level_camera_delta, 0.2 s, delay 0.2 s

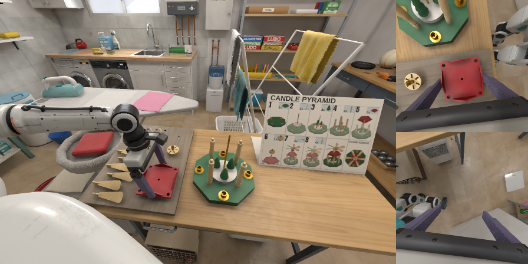R 470 377 -194, 0 100 0, 86 0 -51, 128. L -148 463 309, 14 99 -2, -12 0 -99, 121. Base. Head 31 39. Camera 510, 0 63 78, 100 0 0

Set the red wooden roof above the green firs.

L501485500500500500490 B500500500 E499500
